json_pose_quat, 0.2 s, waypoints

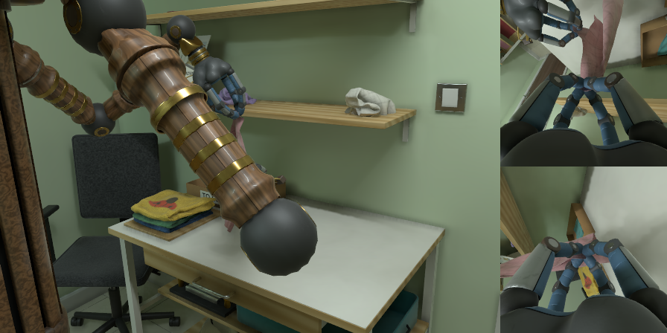R 593 -129 202, 81 39 -43, -58 45 -68, 6, tips 0 -13 174, 9 -1 172, -2 12 172, -11 1 172. L 618 -65 419, 30 -42 -86, -17 86 -48, 2, tips 0 11 175, 10 1 174, -2 -10 175, -12 0 175. Base. Camera -358 -874 617, 76 59 -28, 61 -79 -4
{"right": {"position": [0.593, -0.129, 0.202], "rotation": [0.523, -0.515, 0.670, -0.109], "gripper": 0.006, "thumb": [0.000, -0.013, 0.174], "index": [0.009, -0.001, 0.172], "middle": [-0.002, 0.012, 0.172], "ring": [-0.011, 0.001, 0.172]}, "left": {"position": [0.618, -0.065, 0.419], "rotation": [0.127, -0.123, 0.956, -0.236], "gripper": 0.002, "thumb": [0.000, 0.011, 0.175], "index": [0.010, 0.001, 0.174], "middle": [-0.002, -0.010, 0.175], "ring": [-0.012, 0.000, 0.175]}, "base": [0.000, 0.000, 0.000]}

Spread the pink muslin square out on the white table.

{"right": {"position": [0.592, -0.140, 0.207], "rotation": [0.521, -0.517, 0.670, -0.109], "gripper": 0.000, "thumb": [0.000, 0.000, 0.166], "index": [-0.010, 0.000, 0.159], "middle": [0.001, -0.007, 0.160], "ring": [0.009, 0.000, 0.158]}, "left": {"position": [0.617, -0.061, 0.419], "rotation": [0.139, -0.064, 0.962, -0.227], "gripper": 0.000, "thumb": [0.000, -0.004, 0.164], "index": [-0.014, 0.000, 0.157], "middle": [0.000, 0.016, 0.156], "ring": [0.014, 0.000, 0.157]}}
